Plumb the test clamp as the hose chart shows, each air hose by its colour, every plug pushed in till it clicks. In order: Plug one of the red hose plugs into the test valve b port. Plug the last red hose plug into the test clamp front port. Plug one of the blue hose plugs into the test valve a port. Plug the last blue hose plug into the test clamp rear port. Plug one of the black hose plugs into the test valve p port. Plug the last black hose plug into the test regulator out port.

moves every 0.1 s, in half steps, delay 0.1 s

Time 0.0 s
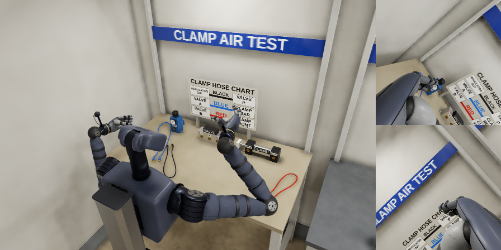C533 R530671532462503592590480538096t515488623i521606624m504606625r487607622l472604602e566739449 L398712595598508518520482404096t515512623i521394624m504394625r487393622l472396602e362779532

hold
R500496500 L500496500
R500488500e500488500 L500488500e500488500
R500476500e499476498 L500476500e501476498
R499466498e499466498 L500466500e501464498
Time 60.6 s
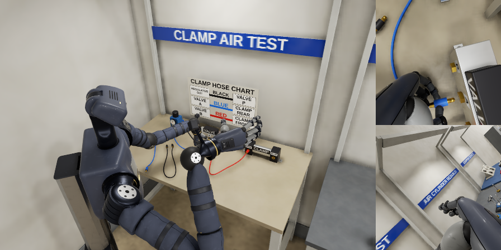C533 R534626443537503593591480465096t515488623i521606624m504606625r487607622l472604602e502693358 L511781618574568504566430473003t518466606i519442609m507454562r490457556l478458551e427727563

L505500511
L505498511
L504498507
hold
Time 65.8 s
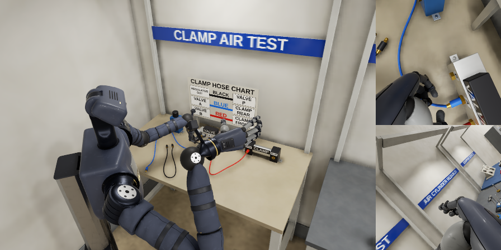C533 R534626443537503593591480465096t515488623i521606624m504606625r487607622l472604602e502693358 L503771619574567496559432457015t517474606i517432608m507457574r490460566l478461559e416726567

L428468470512558511500
L426472470514562510500
L426474470516562510500
L428480470515560508500
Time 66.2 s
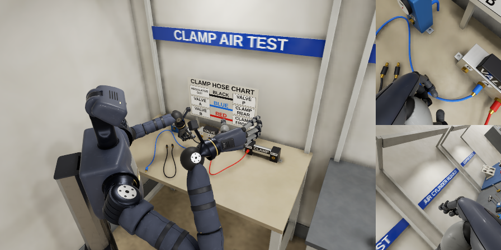C533 R534626443537503593591480465096t515488623i521606624m504606625r487607622l472604602e502693358 L486765612562574474540442429014t517474606i517433608m507457574r490460566l478461559e396721572

L430484469514560506500
L430488469516560504500
L430492469517560501500
L430498469519560501500
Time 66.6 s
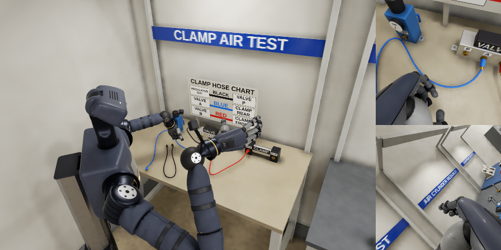C533 R534626443537503593591480465096t515488623i521606624m504606625r487607622l472604602e502693358 L470762605543581460506453412014t517473606i517433608m507457574r490460566l478461559e377713572

L430502469518560499500
L430506469515560495500
L430508469515560493500e433482460
L430512469516560491500
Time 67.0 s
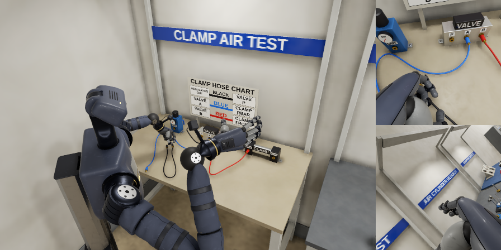C533 R534626443537503593591480465096t515488623i521606624m504606625r487607622l472604602e502693358 L454763597526585455465465413014t517473606i517433608m507457574r490460566l478461559e361710565

L430514469516560491500e448502447
L430518469514560490500e460522437
L432522468512560486500e473536433
L432526468510560484500e478526442
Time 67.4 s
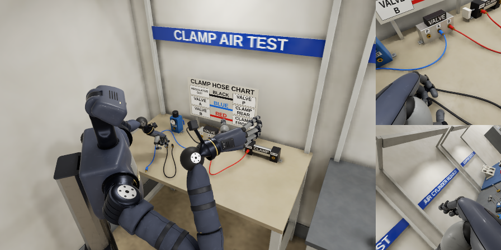C533 R534626443537503593591480465096t515488623i521606624m504606625r487607622l472604602e502693358 L439766591513589456428478434014t517473606i517433608m507457574r490460566l478461559e350710553

L431528466508562485500e481512458
L429530467508562485500
L430532469506560484500
L434532470503558482500
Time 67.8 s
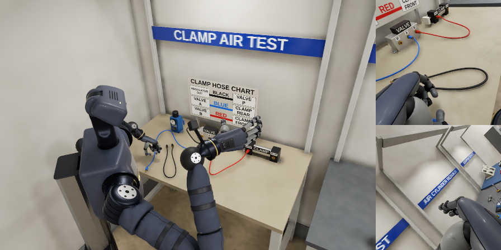C533 R534626443537503593591480465096t515488623i521606624m504606625r487607622l472604602e502693358 L423773584504591459404492472014t517473606i517433608m507457574r490460566l478461559e345714542

L439532470502554485500
L451526477500544487500
L468518485500530492500
L485508492501516496500
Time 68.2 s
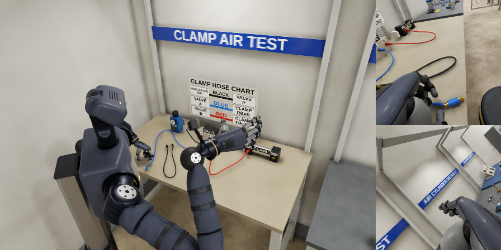C533 R534626443537503593591480465096t515488623i521606624m504606625r487607622l472604602e502693358 L411779578500591459400503507014t517473606i517433608m507457574r490460566l478461559e345715540

L495502497
hold
hold
L509512487
L517524474
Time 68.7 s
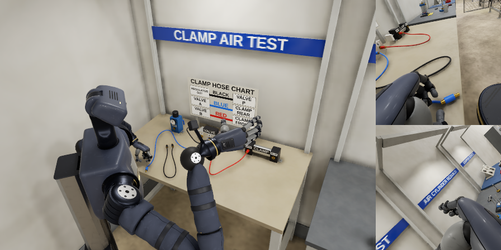C533 R534626443537503593591480465096t515488623i521606624m504606625r487607622l472604602e502693358 L410779577499591459401504512014t517473606i517433608m507457574r490460566l478461559e345715541

L520528471499500502500
L518526476
L510524486
L505522494
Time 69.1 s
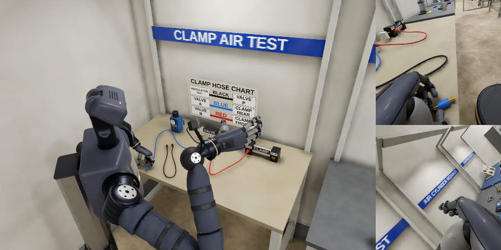C533 R534626443537503593591480465096t515488623i521606624m504606625r487607622l472604602e502693358 L413785572497591459401503512014t517473606i517433608m507457574r490460566l478461559e346718539

L500520500
L500518500
L500510500
hold
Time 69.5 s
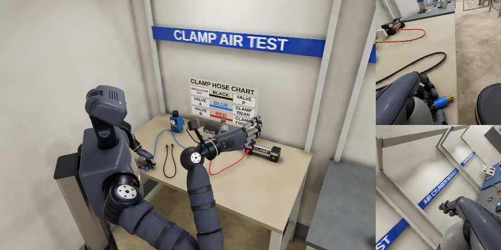C533 R534626443537503593591480465096t515488623i521606624m504606625r487607622l472604602e502693358 L414789571498591459401503512014t517473606i517433608m507457574r490460566l478461559e348720538

hold
hold
Lt500496501i500505500
hold
